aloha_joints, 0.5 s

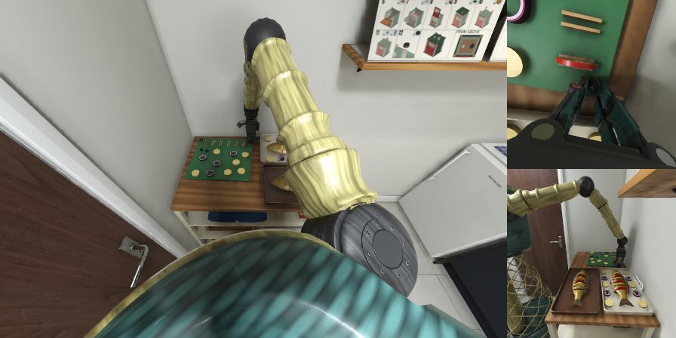R joints 112 24 -14 75 8 -34 -74, 783 -602 32, 1 0 -100, 65 -76 1, 22. Torso joints 827. Base. Head -40 51. Camera 109 -51 790, 49 -41 -77, -65 -76 0
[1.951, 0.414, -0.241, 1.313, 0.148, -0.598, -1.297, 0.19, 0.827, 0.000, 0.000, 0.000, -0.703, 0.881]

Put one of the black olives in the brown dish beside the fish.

[1.950, 0.416, -0.240, 1.310, 0.148, -0.601, -1.297, 0.12, 0.827, 0.000, 0.000, 0.000, -0.702, 0.881]
